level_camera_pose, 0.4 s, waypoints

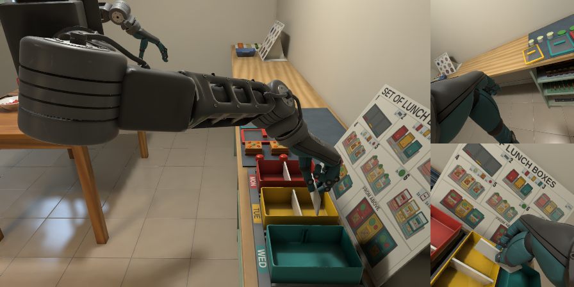R 207 383 551, 3 100 0, 100 -3 -6, 0, tips 15 40 125, 24 55 126, 6 54 126, -10 42 56. L -275 258 1332, 0 100 0, -87 0 -49, 96, tips 15 12 123, 21 -106 124, 4 -106 125, -13 -107 122. Base. Camera 495, -1 44 90, 100 3 0
R552596388503600500600497494000t500500500i500500500m500500500r500500500 L431564583500600500413500451096t500500500i500500500m500500500r500500500 B500500500

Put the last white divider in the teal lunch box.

R546596366504600500600496493000t501513495i498493497m499493497r500501500
